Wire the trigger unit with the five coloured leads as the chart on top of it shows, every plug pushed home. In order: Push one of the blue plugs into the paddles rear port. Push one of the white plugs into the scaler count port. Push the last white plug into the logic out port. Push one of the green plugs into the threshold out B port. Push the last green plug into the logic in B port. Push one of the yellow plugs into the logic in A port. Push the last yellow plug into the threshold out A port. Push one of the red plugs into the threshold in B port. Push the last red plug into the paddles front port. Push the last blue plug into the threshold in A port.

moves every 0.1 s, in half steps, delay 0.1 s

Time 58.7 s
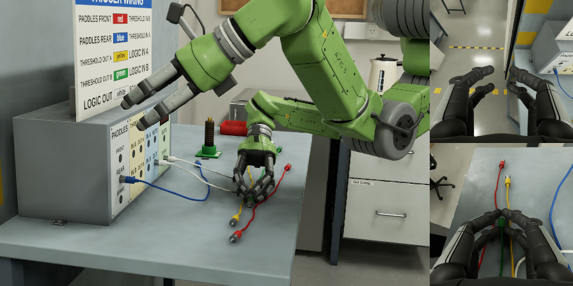C514 R523600539486565425402499518000t518494647i518507648m482512647r482489646e608564580 L474536438423562517521500598025t518521647i518479646m482479646r482521647e569545466

Rt500512494i500482491m500484494r500515494
Rt500525484i500464475m500466481r500533481
Rt500531479i500457467m500459472r500539473
Rt500531479i500457466m500459471r500539472
Rt500531478i500456465m500458470r500540471
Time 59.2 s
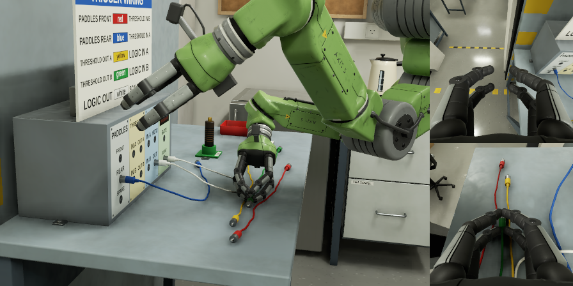C514 R523600539486565425402499518000t518497647i518506648m482511646r482492646e608564580 L474536438423562517521500598025t518521647i518479646m482479646r482521647e569545466

R504500501i500455464m500457469r500540470
R499478504498502499500t500532477i500454462m500456467r500541468
R492458509498508499500t500532476i500454461m500456466r500542467
R470460509500520500500t500533476i500453460m500455465r500543466
R452476507500530500500t500533475i500452459m500454464r500543465
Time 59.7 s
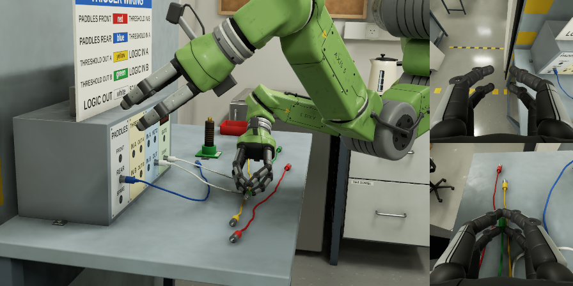C514 R521595540483565426402500522000t518497646i518506647m482510646r482492646e608563580 L474536438423562517521500598025t518521647i518479646m482479646r482521647e569545466

R445482504500536500500t500534474i500452457m500454462r500544463
R448482506500538500500i500451456m500453461r500545462
R451480506502540501500t500535473i500450455m500452460r500546461
R456478504501540503500
R459476504499540502500
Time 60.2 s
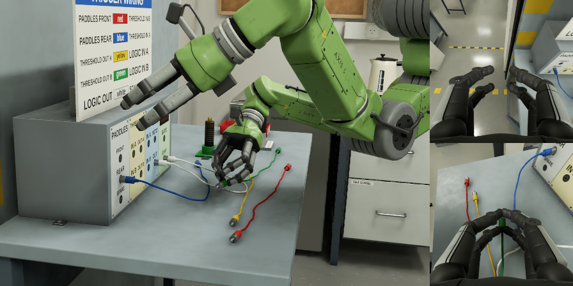C514 R506590541461565436415500552000t518498646i518506647m482510646r482492646e607562580 L474536438423562517521500598025t518521647i518479646m482479646r482521647e569545466

R459474504499540502500
R459476504500540500500
R461478505502540501500
R462482503501540503500
R465484503499540502500
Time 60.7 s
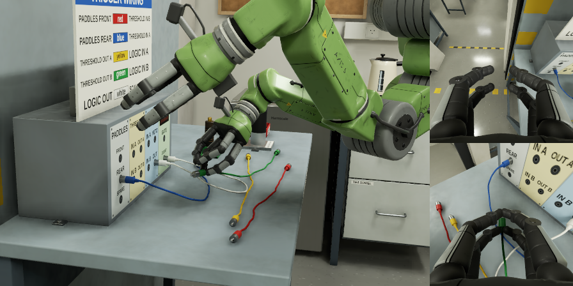C514 R494584542440565453439500579000t518498646i518506647m482510647r482492646e607562580 L474536438423562517521500598025t518521647i518479646m482479646r482521647e569545466

R467488502500540500500
R468492501500538500500
R471496500502538501500
R473500501502540501500
R474500499499540502500
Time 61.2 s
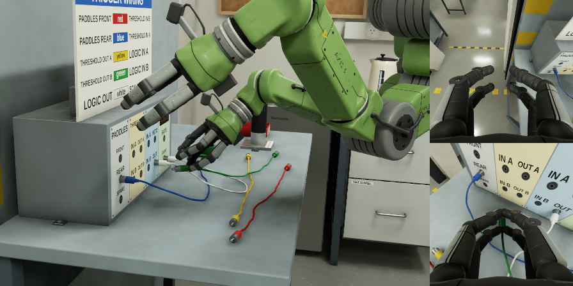C514 R485583543428565477470500595000t518498646i518506647m482510647r482492646e603561578 L474535438423562517521500598025t518521647i518479646m482479646r482521647e569545466

R477506499499538502500
R479508498500538500500
R479508498500540500500
R477510499500538500500
R474512499500534500500
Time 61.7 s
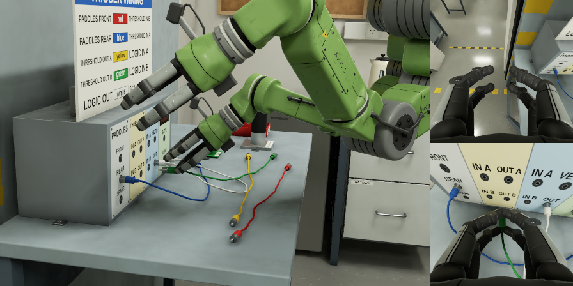C514 R478585543424565503505500600000t518498646i518506647m482510647r482492646e595560573 L474535438423562517521500598025t518521647i518479646m482479646r482521647e569545466

R472514503500526500500
R469516506500514500500
R479512506500506500500
hold
hold
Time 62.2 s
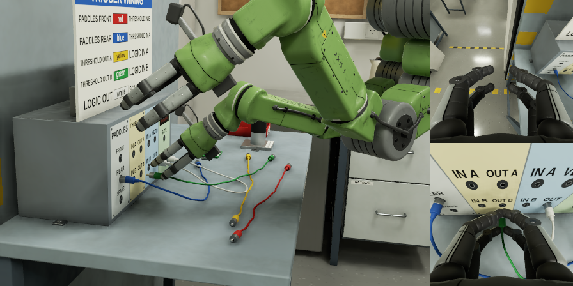C514 R471588544426565516521500598000t518498646i518506647m482510647r482492646e586559568 L474536438423562517521500598025t518521647i518479646m482479646r482521647e569545466

hold
hold
hold
hold
R499498504
R497496505
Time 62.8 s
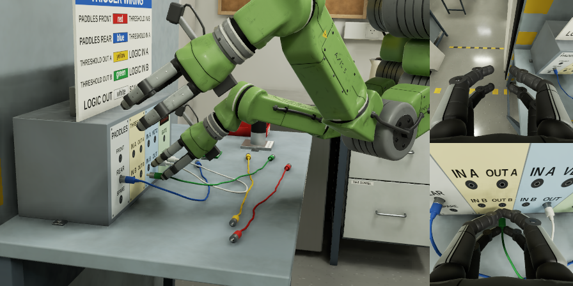C514 R471588544426565516521500598000t518498646i518506647m482510647r482492646e586559568 L474536438423562517521500598025t518521647i518479646m482479646r482521647e569545466

R492496504
R489498505
R489500505
R491498503
R491498503
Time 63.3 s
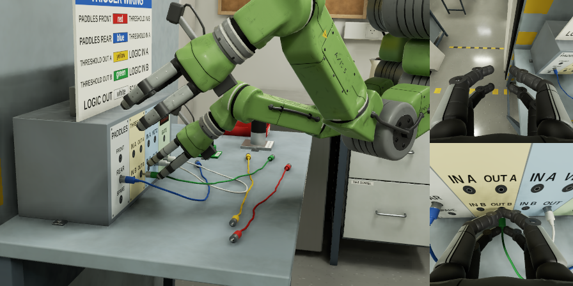C514 R469588545426565516521500598000t518498646i518506647m482510647r482492646e584558568 L474536438423562517521500598025t518521647i518479646m482479646r482521647e569545466

R489498505
R487498506
R484498506
R481498507
R481498507
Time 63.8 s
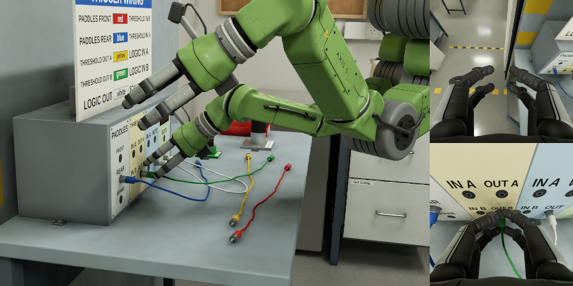C514 R466588545426566516520500598000t518498646i518506647m482510646r482492646e582558567 L475535438423562517521500598025t518521647i518479646m482479646r482521647e569545466

R485498504
hold
R487498506499500504500
hold
hold
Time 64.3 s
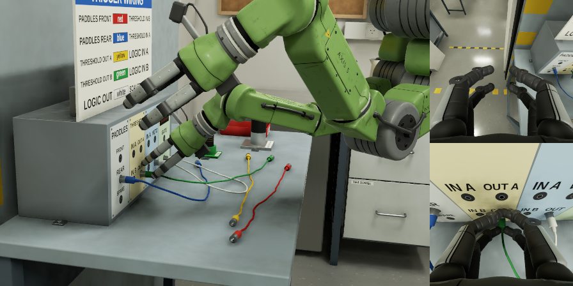C514 R466588545426566516520499598000t518498646i518506647m482510646r482492646e581557567 L475535438423562517521500598025t518521647i518479646m482479646r482521647e569545466

R495498504
R502498501i500451456m500453461r500545462
R502498501t500525482i500461470m500462473r500536474
R502498501t500504495i500487490m500485492r500513492
Rt500488500i500508499m500504500r500493500
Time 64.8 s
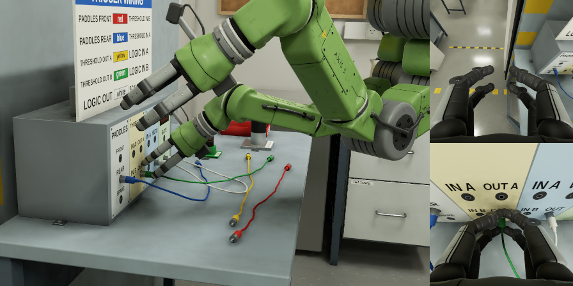C514 R466588545426565516520500598000t518498646i518506647m482510646r482492646e582558567 L474536438423562517521500598025t518521647i518479646m482479646r482521647e569545466

Rt500487501i500511500m500507501r500490501
Rm500509500r500489501
Ri500507501m500508501r500493501
R503500502t500498500m500503500r500498500
Rm500499500
